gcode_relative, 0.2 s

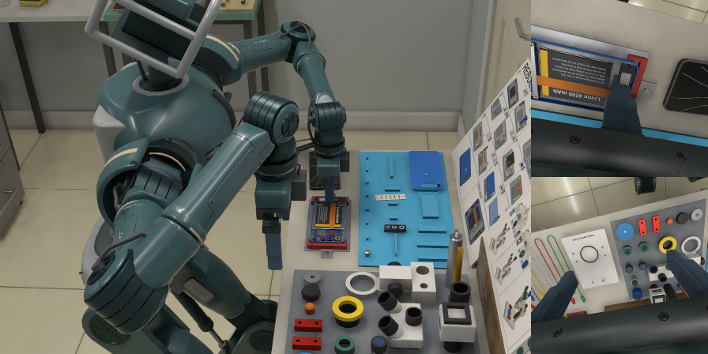R 270 -306 327, 0 0 -100, -1 100 0, 110. L 321 195 32, 0 0 -100, 0 100 0, 0. Base. Camera 397 -1193 1061, -13 81 -57, 99 11 -6

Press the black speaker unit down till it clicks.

T2 G91 G1 X0.1 Y0.1 Z-4.9
